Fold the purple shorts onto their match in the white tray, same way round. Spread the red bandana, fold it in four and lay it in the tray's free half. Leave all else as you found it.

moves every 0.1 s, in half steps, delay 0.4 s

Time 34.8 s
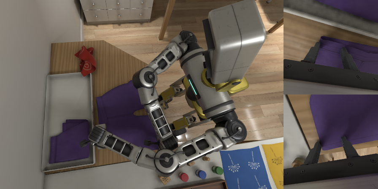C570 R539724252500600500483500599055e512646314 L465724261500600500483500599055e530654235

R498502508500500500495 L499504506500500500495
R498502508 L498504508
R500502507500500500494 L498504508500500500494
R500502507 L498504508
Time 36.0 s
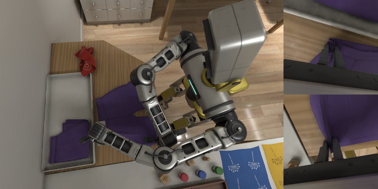C570 R538724256499600500483500599012e509644317 L464724265500600500483500599013e529654237

R500502504
R501502502500500500490
hold
hold
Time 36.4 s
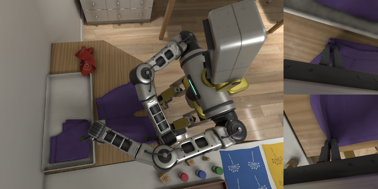C570 R538724257500600500483500599005e509644318 L464724266500600500483500599008e529654239

R501488502498500497500 L498498501499500503500
R501476502 L498490501
R499468503495500496500 L499486503498500504500
R502466506495500496500 L499484503496500505500
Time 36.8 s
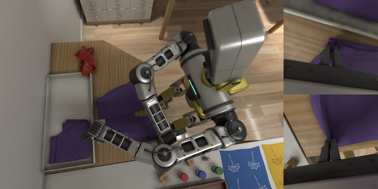C570 R538724258499600500483500599004e508644318 L464724267500600500483500599008e529653239

R499462510495500496500 L498484504496500505500
R499462513497500495500 L499482506496500505500
R496460517495500496500 L497482507496500505500
R497458521495500496500 L496482509496500505500
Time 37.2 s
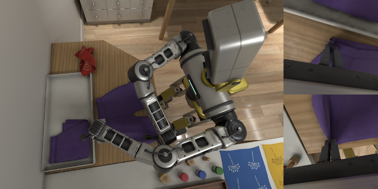C570 R538720258501600498483502599004e507642321 L464722267499600499483501599008e529652238

R495458527494500494500 L499482513495500503500
R495458529494500494500 L498480515493500504500
R492458536494500494500 L497480518494500506500
R493458542494498494500e480478555 L496480519494500506500
